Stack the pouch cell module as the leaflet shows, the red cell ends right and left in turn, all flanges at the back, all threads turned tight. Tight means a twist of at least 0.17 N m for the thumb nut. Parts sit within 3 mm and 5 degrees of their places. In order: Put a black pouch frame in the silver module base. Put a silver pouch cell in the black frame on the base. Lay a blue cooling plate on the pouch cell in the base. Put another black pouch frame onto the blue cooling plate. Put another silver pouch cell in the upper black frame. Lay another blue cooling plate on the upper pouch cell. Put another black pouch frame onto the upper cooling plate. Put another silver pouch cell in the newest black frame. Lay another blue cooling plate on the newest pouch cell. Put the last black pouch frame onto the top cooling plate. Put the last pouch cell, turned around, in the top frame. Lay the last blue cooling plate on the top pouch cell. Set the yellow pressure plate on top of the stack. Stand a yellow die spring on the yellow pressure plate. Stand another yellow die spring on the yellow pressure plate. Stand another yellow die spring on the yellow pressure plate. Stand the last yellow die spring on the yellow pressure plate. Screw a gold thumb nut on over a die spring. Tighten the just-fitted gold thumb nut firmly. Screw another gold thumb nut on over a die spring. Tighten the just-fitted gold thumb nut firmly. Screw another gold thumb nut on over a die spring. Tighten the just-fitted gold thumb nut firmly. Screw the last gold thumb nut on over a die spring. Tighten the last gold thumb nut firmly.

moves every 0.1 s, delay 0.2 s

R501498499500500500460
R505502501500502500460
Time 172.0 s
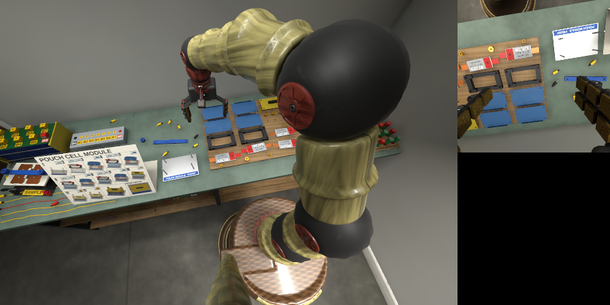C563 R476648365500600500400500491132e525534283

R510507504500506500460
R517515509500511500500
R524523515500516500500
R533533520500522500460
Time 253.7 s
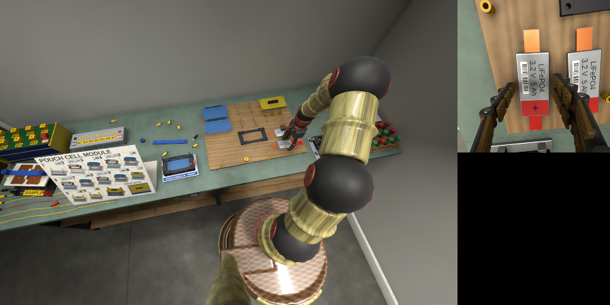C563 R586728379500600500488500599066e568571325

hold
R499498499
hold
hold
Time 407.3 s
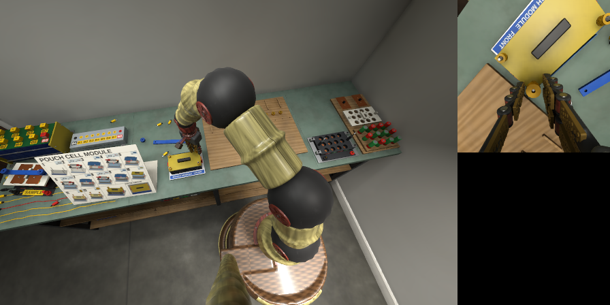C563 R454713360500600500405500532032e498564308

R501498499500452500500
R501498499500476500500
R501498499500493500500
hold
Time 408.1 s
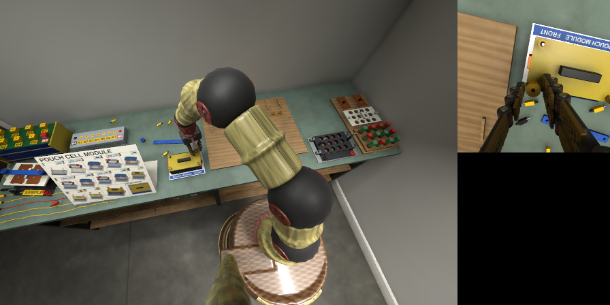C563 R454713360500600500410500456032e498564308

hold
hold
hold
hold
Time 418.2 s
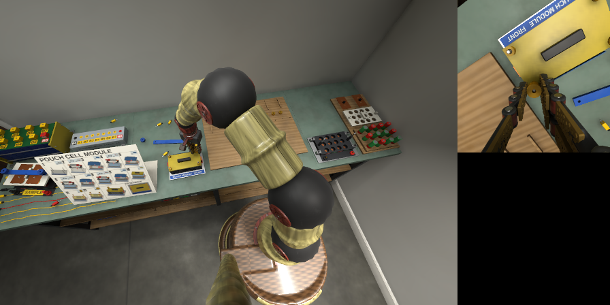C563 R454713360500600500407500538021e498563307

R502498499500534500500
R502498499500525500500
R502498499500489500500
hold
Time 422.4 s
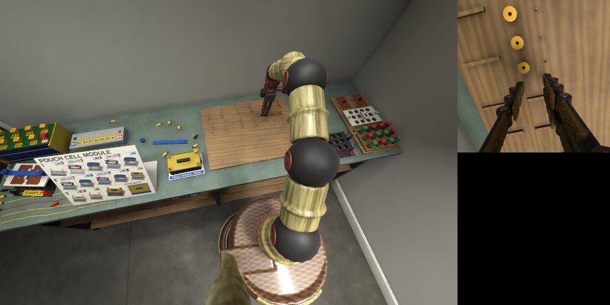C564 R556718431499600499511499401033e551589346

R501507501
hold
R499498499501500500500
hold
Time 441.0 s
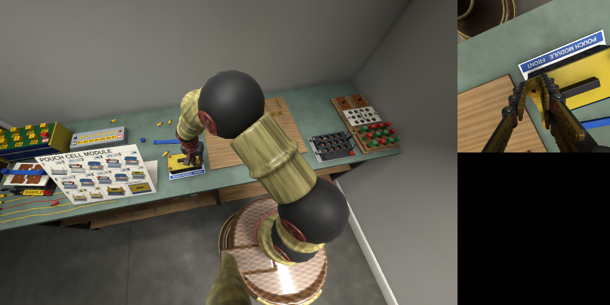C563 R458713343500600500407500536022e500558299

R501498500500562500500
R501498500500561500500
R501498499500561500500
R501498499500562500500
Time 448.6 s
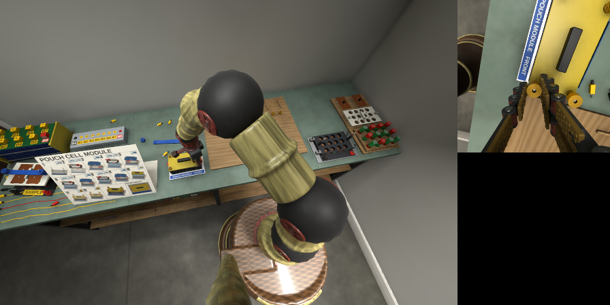C563 R458713343501600500470500595021e499558299

R501498500501562501500
R501498500501548500510
R501498500500524500509
R501498500500507500500
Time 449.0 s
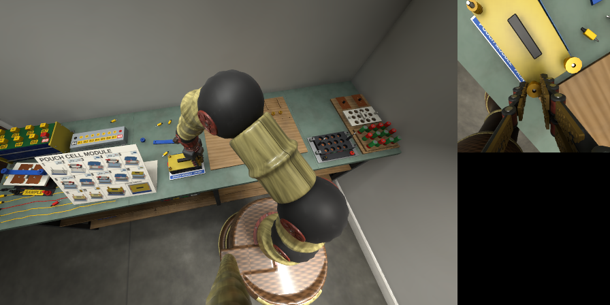C563 R458713343500600500549500587021e499558299

hold
hold
hold
R501498498500486500500
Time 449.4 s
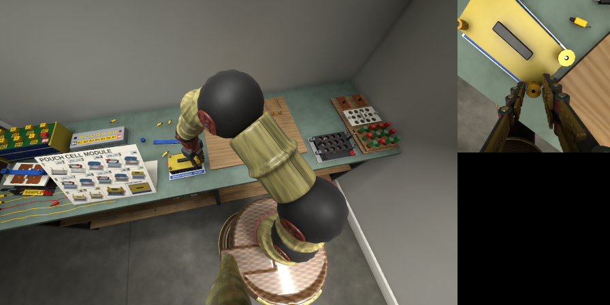C563 R458713343500600500555500584031e499558299

R501498499500463500500
R501498499500445500500
R501498499500439500500
R501498499500438500500
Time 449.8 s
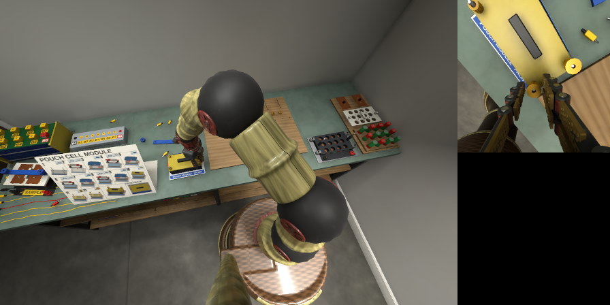C563 R458713343500600500513500599031e499558299

R501498499500438501500
R501498499500438501500
R502499499500439500500
R502499499500439500500
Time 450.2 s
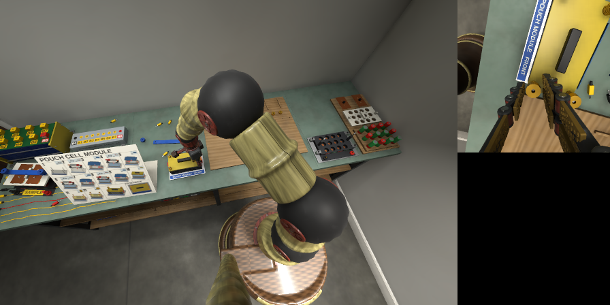C563 R458713343500600500430500572031e500558299

R501499499500438500500
R501498500500438500500
R501498499500438500500
R501498499500438500500
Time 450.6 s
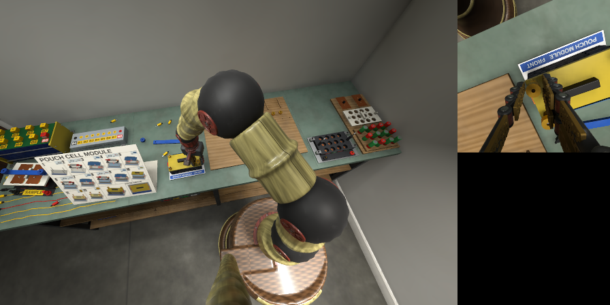C563 R458713343500600500400500491031e499558299

R501498499500438500500
R501498499500438500500
R501498499500439501500
R501498499500439501500
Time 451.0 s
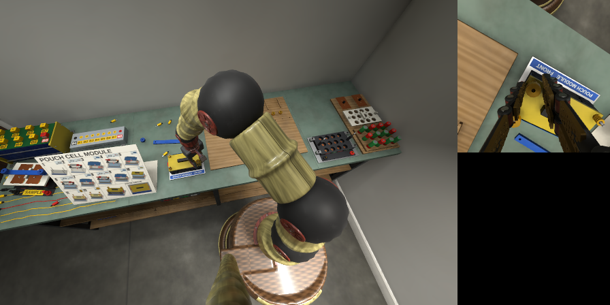C563 R458713343500600500445500417031e499558299

R501498500501438500500
R501499500501438500500
R501499499500438500500
R501498499500438500500
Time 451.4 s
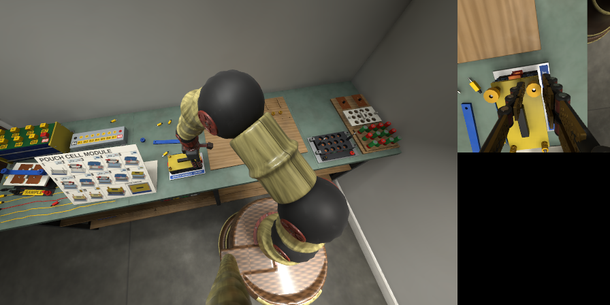C563 R458713343500600500530500405031e499558299

R501498499500438500500
R501498499500439500500
R501498499500439500500
R501498499500438501500
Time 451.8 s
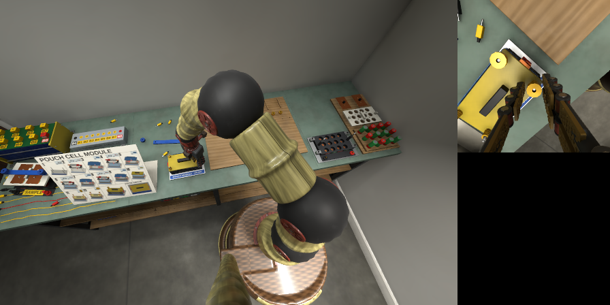C563 R458713343500600500593500464031e499558299

R501498499500438501500
R501498499500452500500
R501498499501475500500
R501499499
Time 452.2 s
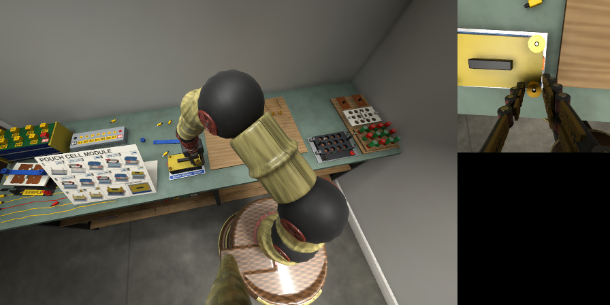C563 R458713343500600500590500544031e499558299

hold
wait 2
R501498499500500500486
hold
hold
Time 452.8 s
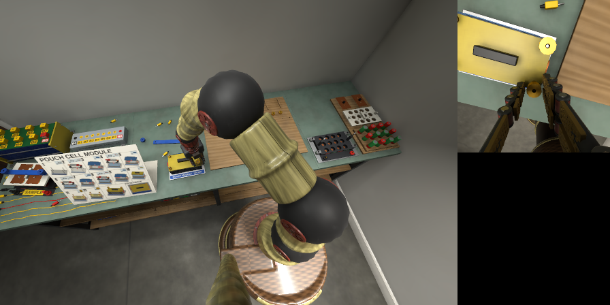C563 R458713343500600500587500550031e500558299

hold
hold
hold
hold
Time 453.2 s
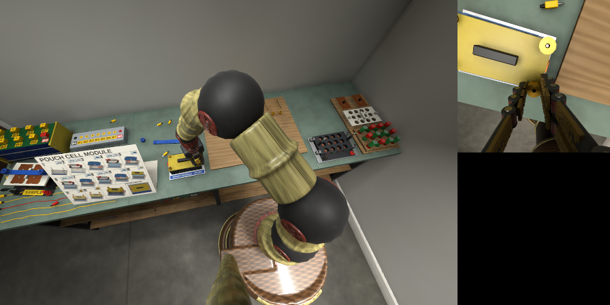C563 R458713343500600500587500550022e499558299

R501498499500500500492
R501498500500504500500
R501498500500525500500
R501498499500548500500
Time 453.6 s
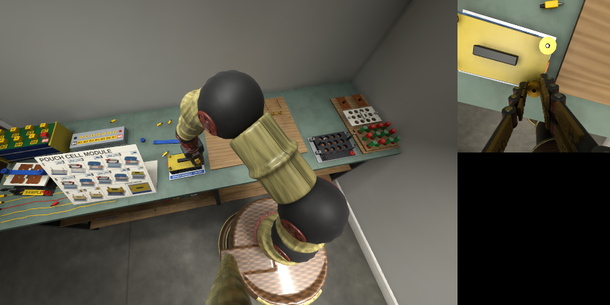C563 R458713343500600500588500548022e499558299

R501498499500559500500
R501498499500561500504
R501498499500562500500
R501498499500562500500
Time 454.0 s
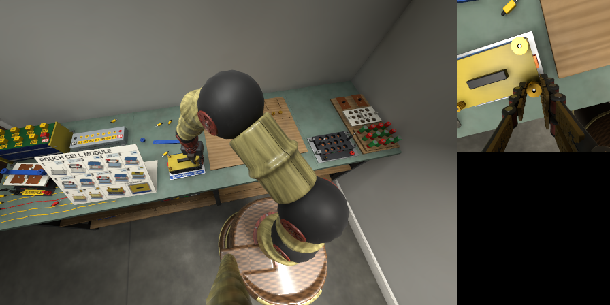C563 R458713343500600500596500474021e499558299

R501498499500562500500
R501498499500562500500
R501498499500562500500
R501498499500562500500
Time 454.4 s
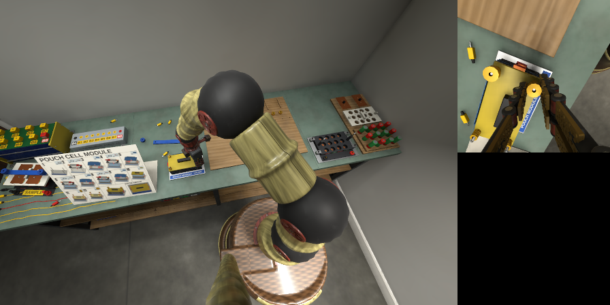C563 R458713343500600500540500408022e499558299

R501498499500562500500
R500498499500562500500
R500498499500562500500
R500498499500562500500
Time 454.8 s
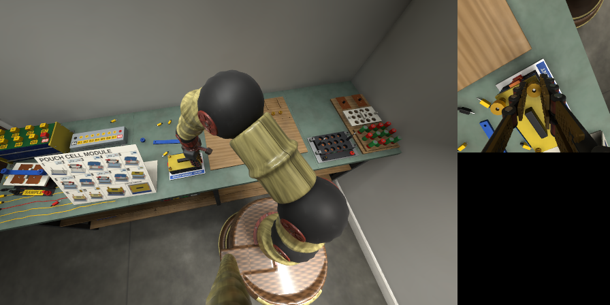C563 R458713343500600500453500412022e499558299

R500498499501562500500
R500498499501562500500
R500498499500561500500
R500498499500561501500
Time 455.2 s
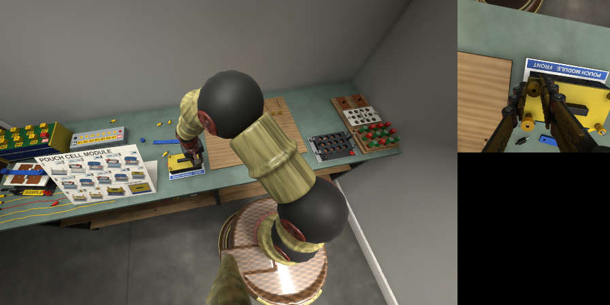C563 R458713343500600500402501481022e499558299

R500498499500562501500
R500498499500562500500
R500498499500562500500
R500498500501562500500
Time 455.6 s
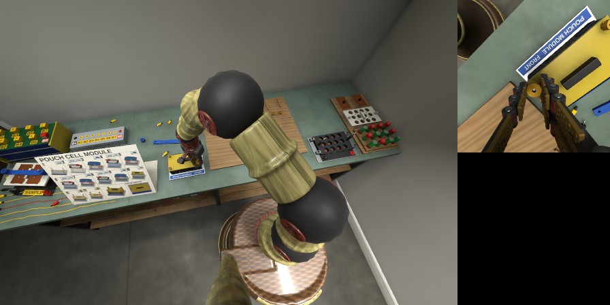C563 R458713343500600500424500565022e499558299

R500498500501562500500
R500498500500562500500
R500498500500562501500
R500498500501558500510
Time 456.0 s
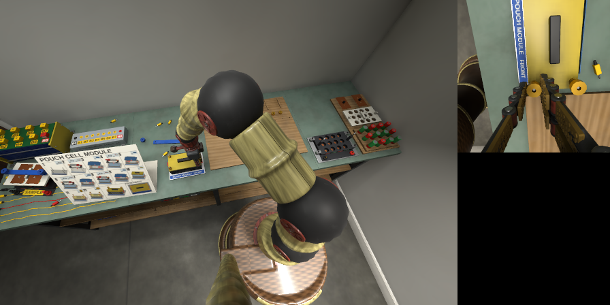C563 R458713343500600500503500600021e499558299

R500498500500537500509
R501498500500514500500
hold
hold
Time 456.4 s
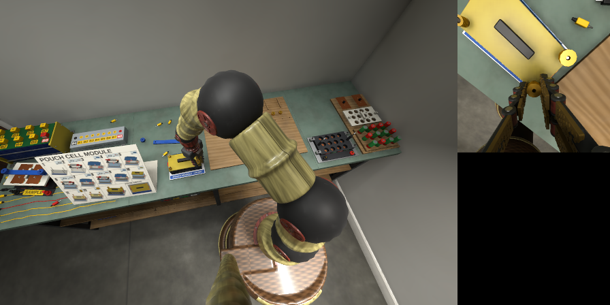C563 R458713343501600500555500584021e499558299

hold
R501498499500496501500
R501498498500476501500
R501498499500453500500
